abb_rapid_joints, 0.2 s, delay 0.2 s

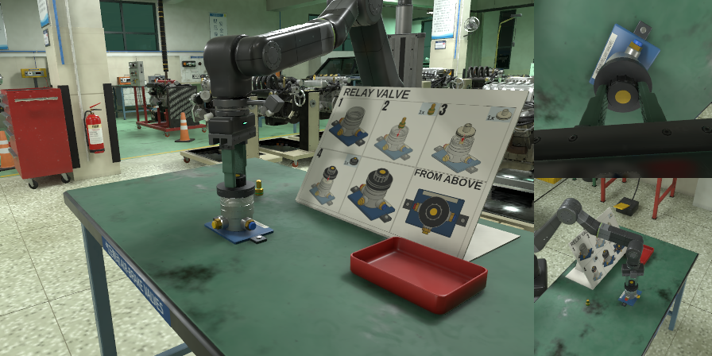R joints 22 50 51 0 79 72, 630 -306 908, 0 0 -100, 100 -7 0, 37. Torso joints 354. Camera 1350 -21 1111, -92 -28 -26, -29 96 -3
MoveAbsJ [22.4,49.9,50.9,0.0,79.0,71.7], vmax, fine, tool0;
g_MoveTo 36.5;
Set_torso [353.5];

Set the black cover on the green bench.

MoveAbsJ [22.3,48.9,49.7,0.0,81.2,72.2], vmax, fine, tool0;
g_MoveTo 26.9;
